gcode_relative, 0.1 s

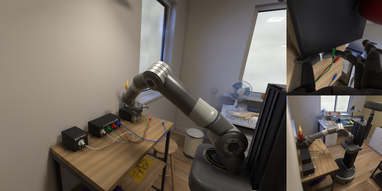R 658 -298 890, 5 -70 -71, -4 -71 70, 5, tips 0 -16 156, 30 94 176, 0 12 159, -30 95 176. Base. Camera 128 614 1342, 47 -85 -25, -87 -50 5

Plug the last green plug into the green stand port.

G91 G1 X2.4 Y-0.6 Z-0.2 A0.0 B0.3 C-0.1 S0.0
